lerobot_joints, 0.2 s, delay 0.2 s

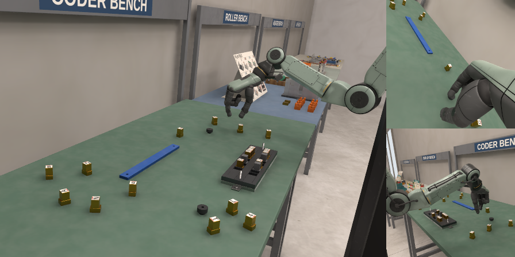R joints 83 16 95 27 -80 -41, 260 -548 962, 5 -4 -100, 78 -63 6, 15, tips 19 32 149, 20 80 150, 8 53 90, -13 48 80. Torso joints 765. Base. Camera 1366 268 1323, -69 -65 -31, -70 71 9
{"j1.pos": 82.6, "j2.pos": 16.0, "j3.pos": 94.8, "j4.pos": 27.1, "j5.pos": -80.2, "j6.pos": -41.1, "grip.pos": 13, "thumb_x.pos": 19.4, "thumb_y.pos": 32.4, "thumb_z.pos": 149.0, "index_x.pos": 20.4, "index_y.pos": 80.0, "index_z.pos": 150.1, "middle_x.pos": 8.3, "middle_y.pos": 52.6, "middle_z.pos": 89.5, "ring_x.pos": -13.4, "ring_y.pos": 48.5, "ring_z.pos": 79.9, "t1.pos": 764.6, "forward.pos": 0.0, "left.pos": 0.0, "turn_left.pos": 0.0}

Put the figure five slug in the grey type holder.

{"j1.pos": 82.4, "j2.pos": 15.8, "j3.pos": 94.9, "j4.pos": 27.0, "j5.pos": -80.1, "j6.pos": -41.0, "grip.pos": 12, "thumb_x.pos": 19.5, "thumb_y.pos": 31.7, "thumb_z.pos": 149.0, "index_x.pos": 20.3, "index_y.pos": 80.1, "index_z.pos": 150.1, "middle_x.pos": 8.2, "middle_y.pos": 52.7, "middle_z.pos": 89.4, "ring_x.pos": -13.4, "ring_y.pos": 48.7, "ring_z.pos": 79.9, "t1.pos": 764.6, "forward.pos": -0.2, "left.pos": 0.0, "turn_left.pos": -5.8}
